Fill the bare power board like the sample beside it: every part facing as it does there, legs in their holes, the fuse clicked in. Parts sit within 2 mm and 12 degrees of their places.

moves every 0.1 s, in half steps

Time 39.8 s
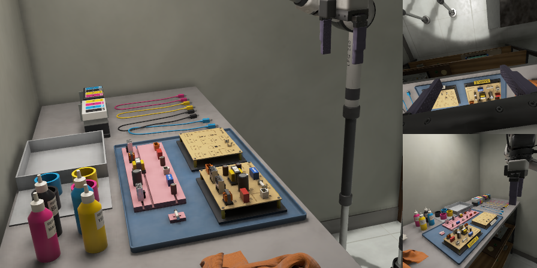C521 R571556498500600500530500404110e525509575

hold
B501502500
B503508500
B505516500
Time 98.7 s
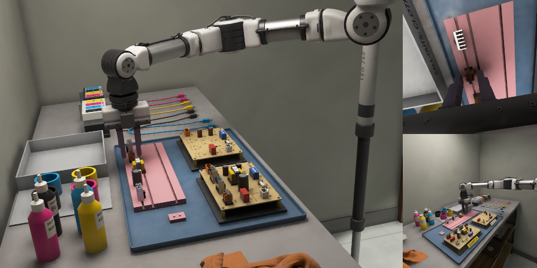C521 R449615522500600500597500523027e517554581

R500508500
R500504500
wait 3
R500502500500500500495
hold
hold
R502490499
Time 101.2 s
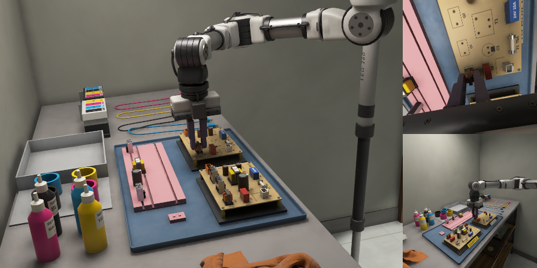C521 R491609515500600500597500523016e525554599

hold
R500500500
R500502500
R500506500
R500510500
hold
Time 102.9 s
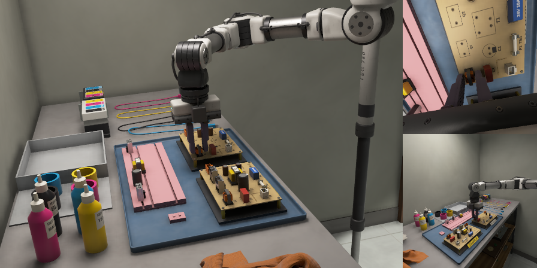C521 R492611515500600500597500523021e525555599

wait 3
R500488500500500500503
R499474498
R492456491
R482446477
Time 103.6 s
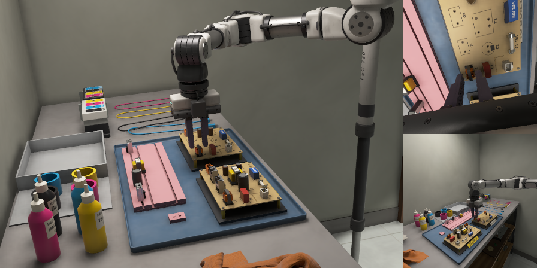C521 R491607514500600500597500523024e525553598

R464454452
R448470429e461474423
R438488416
R434498413
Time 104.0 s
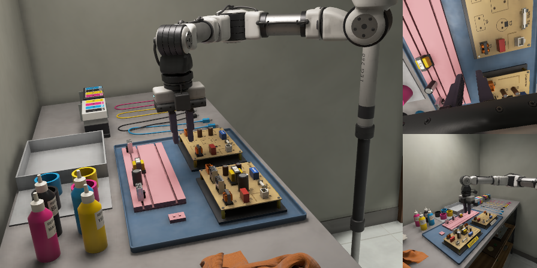C521 R482600502500600500597500523024e518548584

R434504411
R434512413e477500395
R435518415e482496392
R437522418
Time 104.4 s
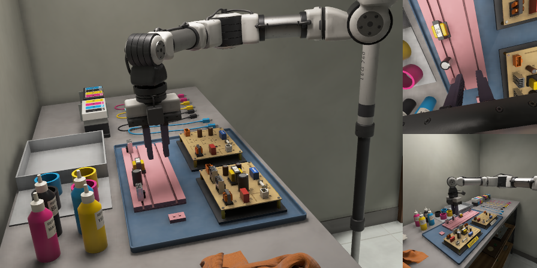C521 R469601484501600500597499523024e513548562

R447528431
R458528448
R477530471
R490524487
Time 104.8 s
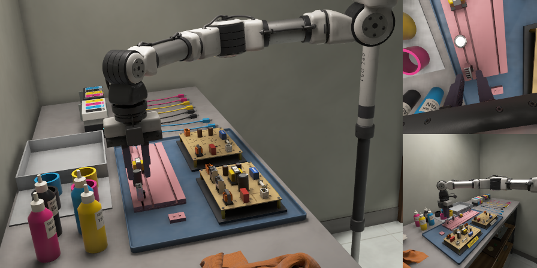C521 R461607472501600500597499523024e513550546

R497516497
hold
hold
R500500500500498500500
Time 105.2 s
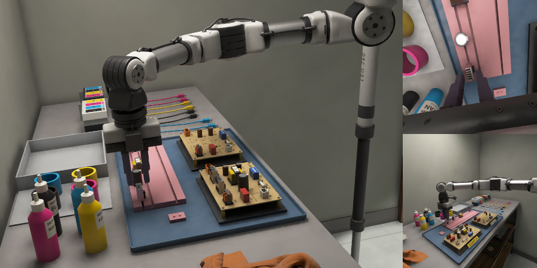C521 R461609472500600500597500523024e513551545

hold
hold
R500512500500502500500
R499524503
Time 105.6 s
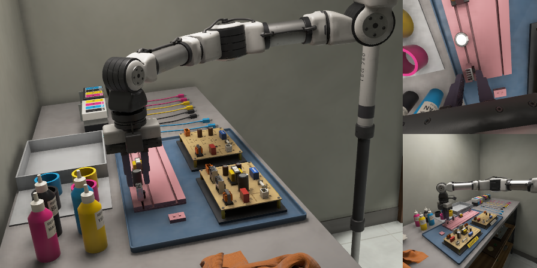C521 R461610472500600500597500523024e513552545

R499526503500502500500
R500516500500502500485
R500508500
R500504500
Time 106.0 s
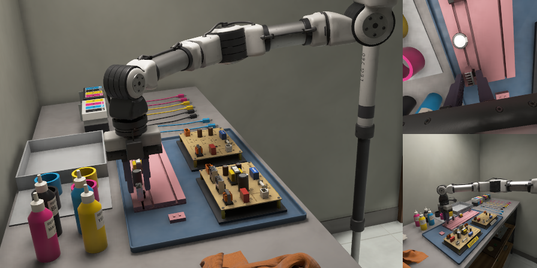C521 R460613472500600500598500522024e513554545

hold
hold
hold
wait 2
R501488502
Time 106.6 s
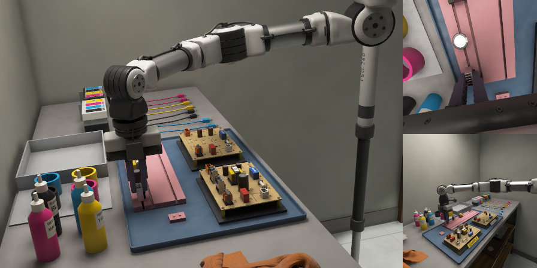C521 R460613472500600500597500522012e514554545

R503472507e498478510
R514454529
R527448554
R542456578
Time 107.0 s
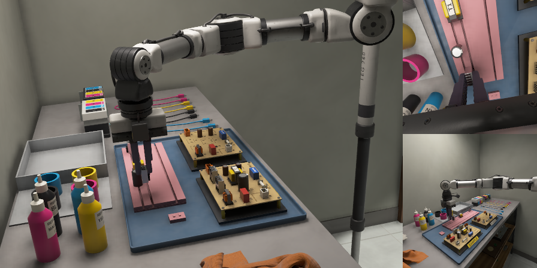C521 R464605479500600500597500522012e513549553

R549468594
R554480601e519494622
R556486605e526494617
R556490605e532496610
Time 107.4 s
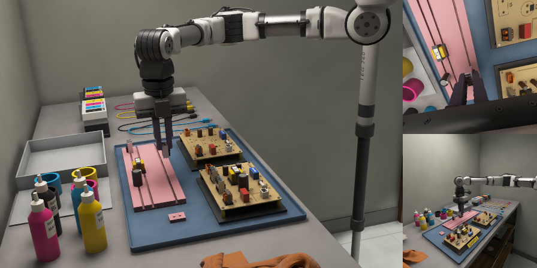C521 R474600500499600500597501522012e516548577

R556494605
R555500603
R553506599499498498500
R544518583
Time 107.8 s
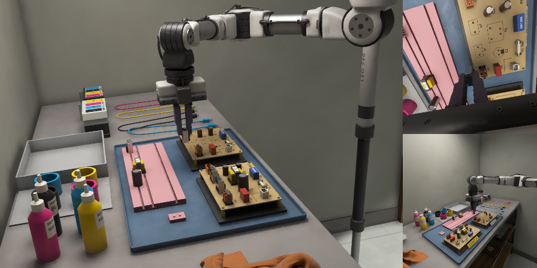C521 R485601521499600500597501523012e525550599

R534530564e541514561
R519534535
R509528516
R502516504
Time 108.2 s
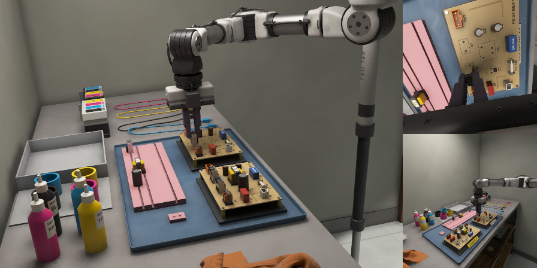C521 R488607527500600500597500523012e530553607

hold
R500500500
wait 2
R500502500
R500504500500498500500
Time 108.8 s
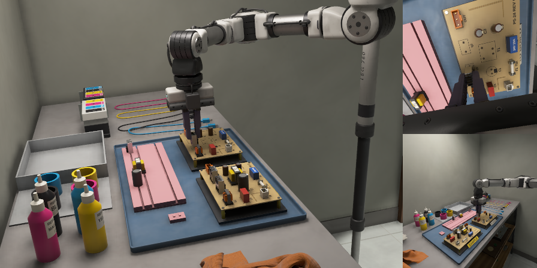C521 R488607527500600500597500523012e530553607

R500508500
R500508500
R500506500
hold
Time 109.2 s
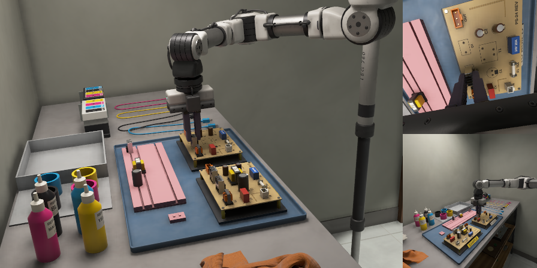C521 R488609527500600500597500524012e530554607

hold
hold
R500502500
R500506500500500500510
R500506500500500500505
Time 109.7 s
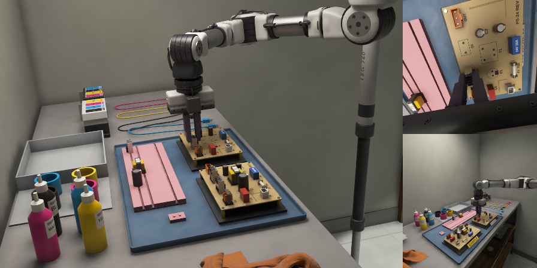C521 R488609527500600500597500524012e531554607

hold
hold
hold
hold
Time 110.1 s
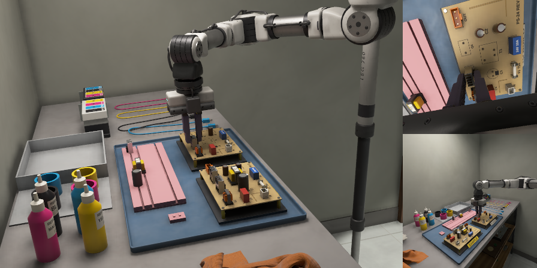C521 R488610527500600500597500524017e531554607

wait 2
R500488500500500500507
R496476502
R481464506
R457464512
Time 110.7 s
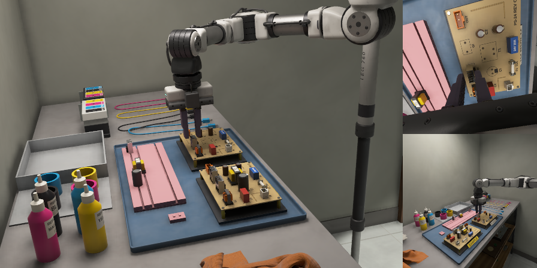C521 R487605528500600500597500524024e530553607

R427472518e486480482
R408486524e479484472
R399496528e478486468
R397502529
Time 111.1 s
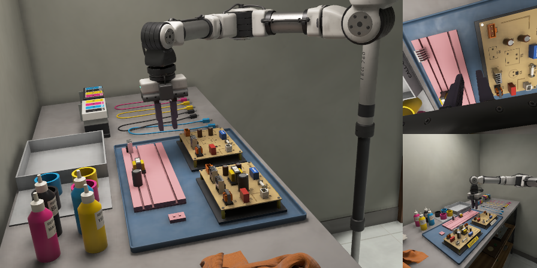C521 R470601532501600500597499524024e527549602

R396510527501502502500
R400516525
R418524522
R438530518
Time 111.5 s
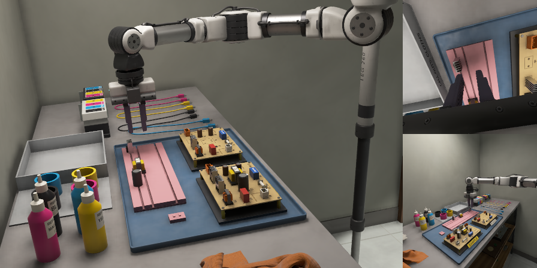C521 R451604537501600500597499523024e521550592

R463530511
R482524503e495506487
Re498500496
R500504500
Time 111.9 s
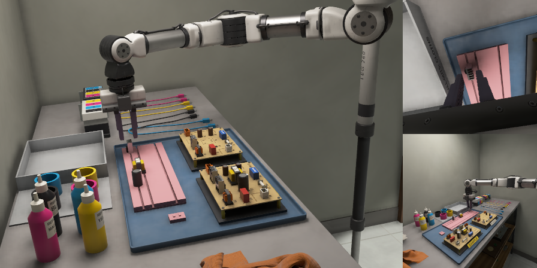C521 R445609538500600500597500523024e520552589

hold
hold
R499512498
R499524498500502500500
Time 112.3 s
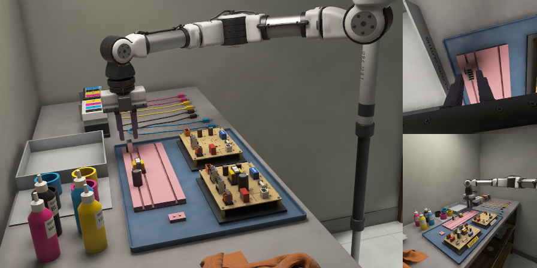C521 R446609538500600500597500523024e520552589

R500526500
R498516501500502500485
R500508500
hold
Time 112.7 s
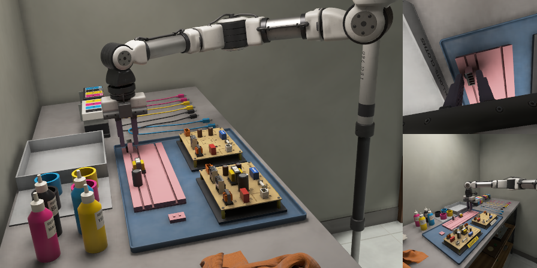C521 R445613538500600500598500522024e520554589

R500502500
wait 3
R500500500500500500497
R500500500500500500497
R500500500500500500497
R500500500500500500497
R500500500500500500505
R500498500
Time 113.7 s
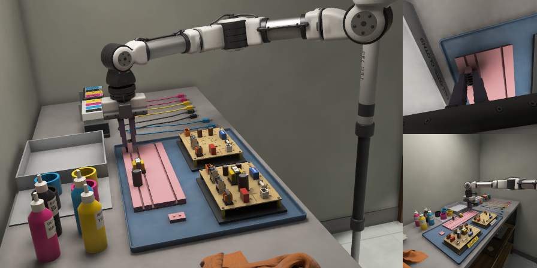C521 R445614538500600500598500522012e520554589

R500494500
R502486499500510500500
R506478499500530500500e503488507
R515474500500558500500e507484517
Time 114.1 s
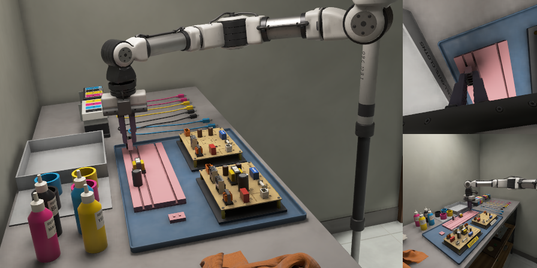C521 R446610538500600500600500508012e520553589

R527470502500586500500e510488524
R540472502500604500500e517492534
R551474502500612500500e522494541
R557480502500614500500e525498544
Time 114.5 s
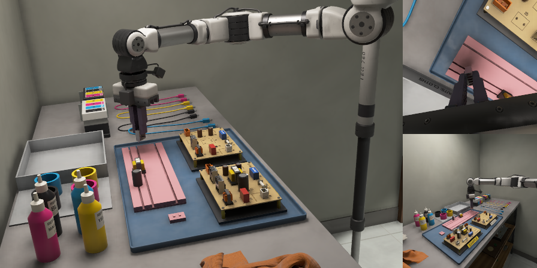C521 R455605538499600500580501440012e523551596

R562484502500614500500e524504540
R564486501499612498500e526500541
R564490501497612499500
R562492502499614498500
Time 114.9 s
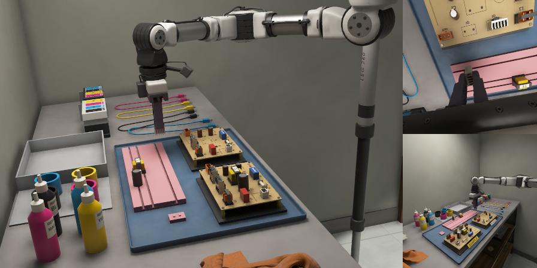C521 R468602539499600500514500401012e528552604

R561494500500614500500e524510531
R561500500500614500500e523506529
R557504502500612500500e523506527
R548508501499612498500e521516524
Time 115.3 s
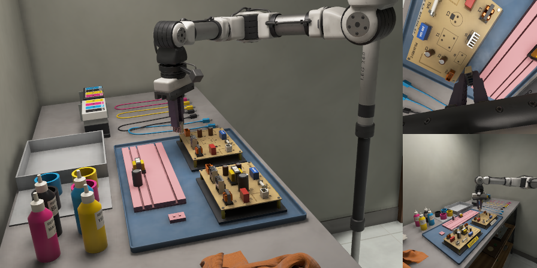C521 R479602539499600500440500420012e533553611

R539512501497614499500e515516515
R530516500498602501500
R520520500500578500500
R511516500500548500500
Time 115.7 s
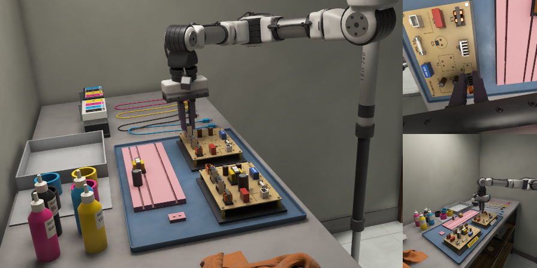C521 R485606540499600500404499472012e536557614

R504512500
R500508500500506500500
hold
hold
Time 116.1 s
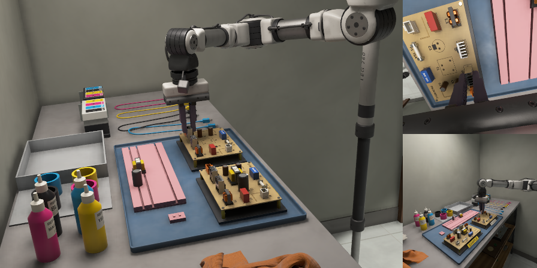C521 R485607539500600500403500477012e536559614

hold
R501500502500502500500
R501502502500504500500
R500506500
R502510499
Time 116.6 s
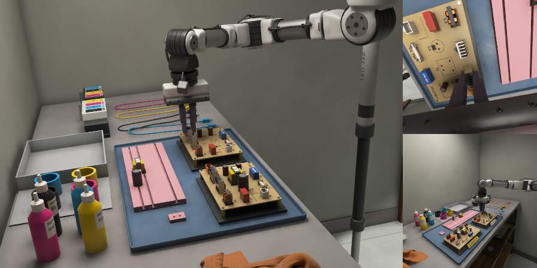C521 R485608540500600500402500479012e536559614

hold
R500502500
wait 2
R500502500
R500506500500500500510
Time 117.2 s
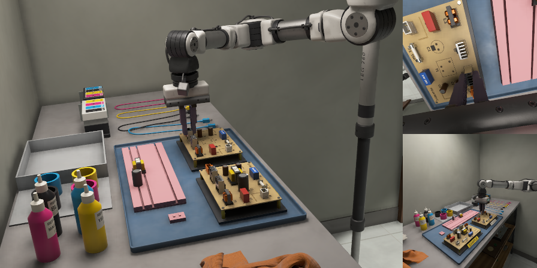C521 R485609540500600500402500479012e537560614

R500506500500500500505
hold
hold
hold
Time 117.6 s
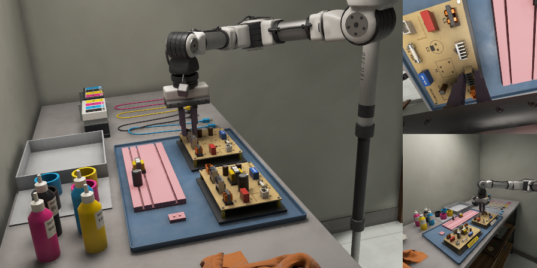C521 R485609540500600500402500479017e537560614

hold
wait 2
R500488500
R497476497500500500521
R485464485e483474486
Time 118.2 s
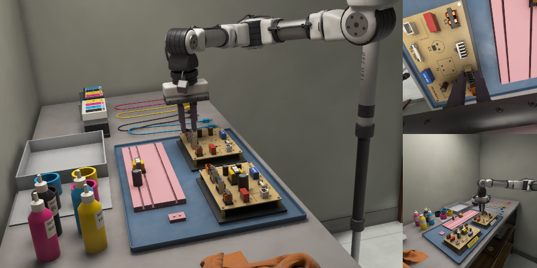C521 R485606539500600500402500479017e536559613

R469462468
R450472443500498500500
R434486428
R426496418e439486409
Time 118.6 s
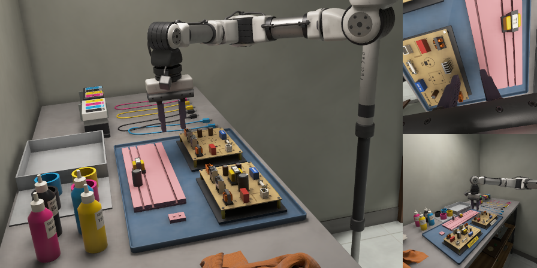C521 R474601527500600500402500478038e528555603

R424502419e444484404
R427510420501498502500e453490405
R431516425e458496403
R440524436501498502500e471502417
